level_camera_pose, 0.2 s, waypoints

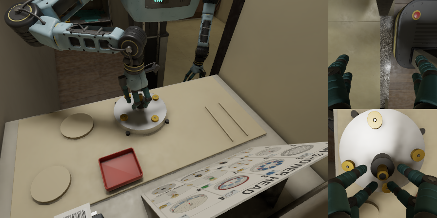R -62 466 470, 1 100 0, 60 -1 -80, 51, tips 17 -34 131, 19 34 131, -19 17 131, -19 -17 131. L 274 780 1021, 0 100 0, -91 0 -41, 112, tips 19 66 131, 19 -66 131, -19 -66 131, -19 66 131. Base. Camera 1358, 6 73 68, 100 -8 0
R484617368501600500560499420051t500500500i500500500m500500500r500500500 L569695505500600500409500459112t500500500i500500500m500500500r500500500 B500500500

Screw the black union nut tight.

R486601365500600500559499420080t501485500i500515500m500531499r500469499 L568695505
